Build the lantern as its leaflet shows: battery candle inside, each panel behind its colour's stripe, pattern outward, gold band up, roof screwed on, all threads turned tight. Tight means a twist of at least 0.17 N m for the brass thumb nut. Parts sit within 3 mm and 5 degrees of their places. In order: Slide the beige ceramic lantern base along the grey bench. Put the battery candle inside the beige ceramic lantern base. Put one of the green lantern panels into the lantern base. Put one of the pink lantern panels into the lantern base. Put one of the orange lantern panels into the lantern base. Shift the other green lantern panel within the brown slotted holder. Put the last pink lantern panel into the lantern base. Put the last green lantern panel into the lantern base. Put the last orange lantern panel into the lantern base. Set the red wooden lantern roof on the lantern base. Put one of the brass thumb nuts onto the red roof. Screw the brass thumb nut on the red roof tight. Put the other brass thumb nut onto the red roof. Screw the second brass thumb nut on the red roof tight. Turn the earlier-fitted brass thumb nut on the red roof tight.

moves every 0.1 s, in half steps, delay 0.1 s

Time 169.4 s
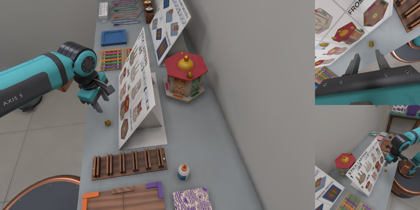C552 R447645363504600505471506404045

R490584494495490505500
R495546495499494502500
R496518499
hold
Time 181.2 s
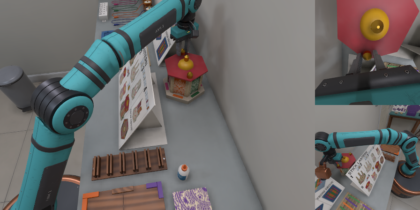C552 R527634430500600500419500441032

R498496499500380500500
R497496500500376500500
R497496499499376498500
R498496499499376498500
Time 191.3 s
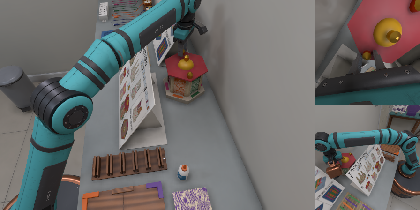C552 R527634430500600500462500408032

R498496499500376500500
R498496498500376500500
R498496500498384500500
R496498499498420499500
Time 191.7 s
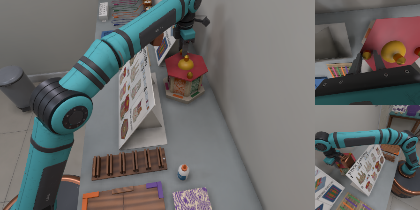C552 R528633430500600501538501407032

hold
R497496498500490500500
hold
R498496499
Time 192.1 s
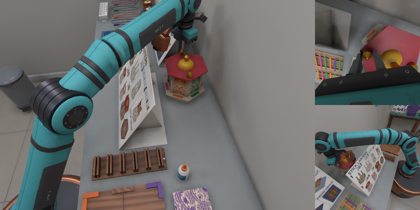C552 R527633430500600500561500421032

R498498499500504500484
R497498500500522500500
R498496499500546500500
R498496499500580500500
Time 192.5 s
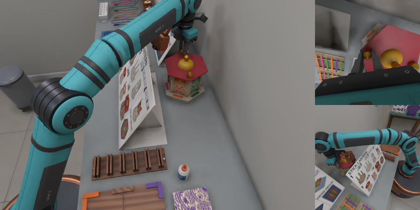C552 R527634430500600500555500416024

R498496499500604500500
R499496497500620500500
R499496498500624500490
R498496498500626500500
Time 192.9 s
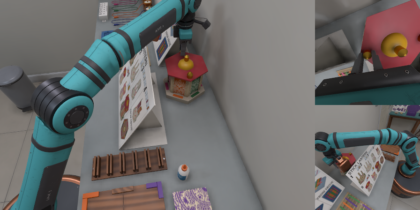C552 R527634431500600500494500400024

R497496496500626500500
R499496496500624500500
R497496495500618500500
R497496494500582500500
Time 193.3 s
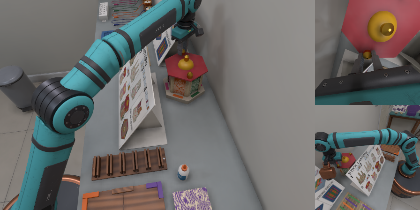C552 R527634431500600500425500434024

hold
hold
R496496494498502499500
hold
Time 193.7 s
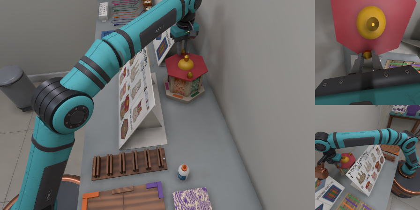C552 R527634431500600501410500455024

hold
R498496495498478499510
R498496495498452499508
R498496495498418499500
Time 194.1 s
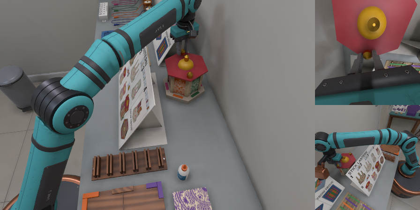C552 R528634430500600500414500450032

R496498499500396500500
R497498500500382500500
R497498500500376500500
R497496499499376498500
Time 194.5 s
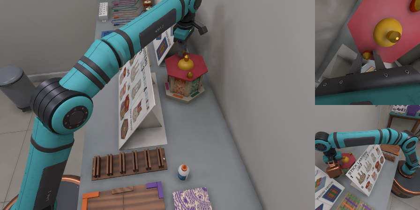C552 R528634430500600500461500408032

R498496499499376498500
R498496498498376500500
R498498498498382500500
R498498499498420499500
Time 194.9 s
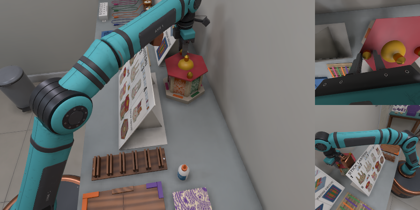C552 R528633430500600500538500407032

R496496500500462500500
hold
hold
R498498499
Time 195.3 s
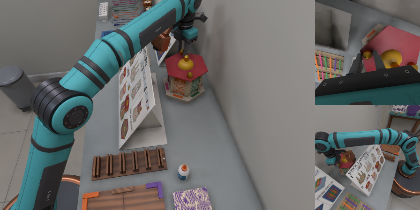C552 R527633430500600500560500420032

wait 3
R498498499
hold
hold
R498496499500520500484
R498496499500546500500
R500496497500580500500
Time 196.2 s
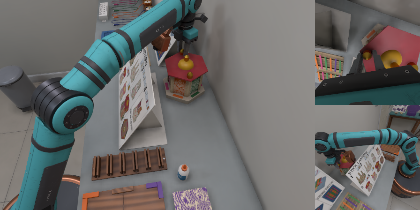C552 R528634430500600500558500419024

R499496497500604500500
R499496497500620500500
R499496498500626500500
R498496498500626500500
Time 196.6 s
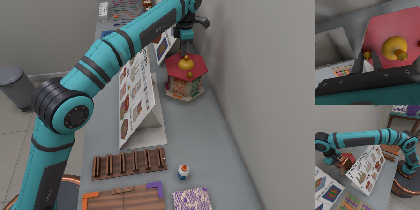C552 R528634431500600500504500400024

R497496496500626500500
R499496496500624500500
R498496497500618500500
R499496496500582500500
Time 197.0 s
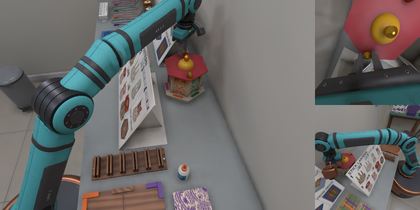C552 R528634431500600500432500427024

hold
hold
hold
hold
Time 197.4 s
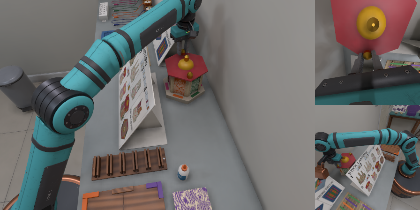C552 R528634431500600500411500455024

R498496495498480499510
R498496495498454499508
R497496496498420499500
R497498501500396500500
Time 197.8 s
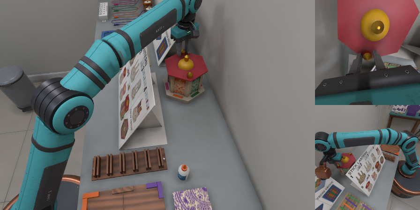C552 R528634430500600500419500441032

R497498500500380500500
R499498498500376500500
R497496499500376500500
R498496499500376500500
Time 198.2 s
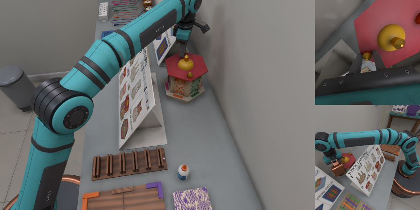C552 R528634430500600500480500402032

R496496500500376500500
R496496498498384500500
R496496499498420499500
R498498499498460499500
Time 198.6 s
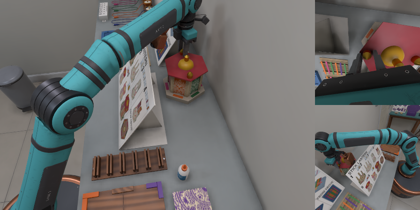C552 R528634430500600500553500415032

hold
hold
hold
R497496498500524500484
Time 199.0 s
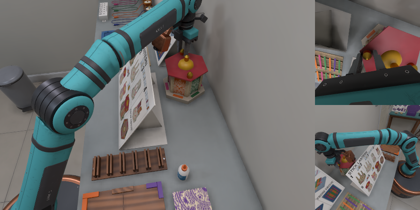C552 R528634430500600500561500421032

R497496498500548500500
R498496499501582498500
R498496499501604498500
R499496497500620500500
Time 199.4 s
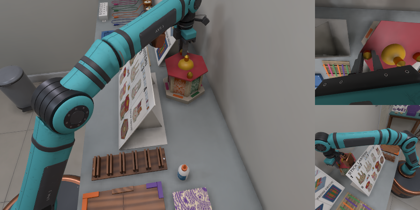C552 R528634431500600500531500405024

R499496498500624500490
R498496496502624500500
R497496496502624500500
R499496496502624499500
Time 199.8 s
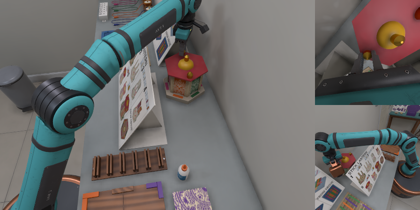C552 R528634431500600500456500410024

R498496497500618500500
R499496496500582500500
R498496496
hold
